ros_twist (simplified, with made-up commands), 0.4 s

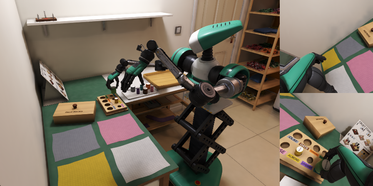R 462 -537 112, 0 0 -100, 99 -10 0, 35, tips 15 22 124, 24 72 125, 6 73 125, -10 42 56, -22 42 51. L 566 -4 375, 0 1 -100, -100 0 0, 96, tips 15 12 123, 21 -106 124, 4 -106 125, -13 -107 122, -28 -104 102. Base. Camera 992 795 815, -45 -76 -47, -86 50 0

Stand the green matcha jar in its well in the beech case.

right_twist: {linear: {x: 0.162, y: -0.041, z: -0.007}, angular: {x: -0.01, y: -0.01, z: -0.03}}
right_gripper: {position: 0.020}
right_thumb: {thumb_x: 0.000, thumb_y: 0.000, thumb_z: 0.000}
right_index: {index_x: 0.000, index_y: 0.000, index_z: 0.000}
right_middle: {middle_x: 0.000, middle_y: 0.000, middle_z: 0.000}
right_ring: {ring_x: 0.000, ring_y: 0.000, ring_z: 0.000}
right_little: {little_x: 0.000, little_y: 0.000, little_z: 0.000}
left_twist: {linear: {x: 0.000, y: 0.000, z: 0.000}, angular: {x: 0.00, y: 0.00, z: 0.00}}
left_gripper: {position: 0.096}
left_thumb: {thumb_x: 0.000, thumb_y: 0.000, thumb_z: 0.000}
left_index: {index_x: 0.000, index_y: 0.000, index_z: 0.000}
left_middle: {middle_x: 0.000, middle_y: 0.000, middle_z: 0.000}
left_ring: {ring_x: 0.000, ring_y: 0.000, ring_z: 0.000}
left_little: {little_x: 0.000, little_y: 0.000, little_z: 0.000}
cmd_vel: {linear: {x: 0.000, y: 0.000}, angular: {z: 0.000}}
